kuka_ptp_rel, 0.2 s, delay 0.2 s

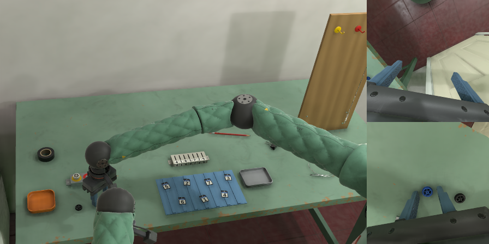R joints 85 23 -97 71 -92 79 -117, 941 -67 820, 0 0 -100, 23 97 0, 40. L joints 91 56 -82 118 95 -98 63, 677 251 1047, 0 0 -100, 0 100 0, 110. Torso joints 630. Camera 300 847 2084, 29 -72 -63, -89 -44 9

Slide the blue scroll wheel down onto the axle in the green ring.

; hold
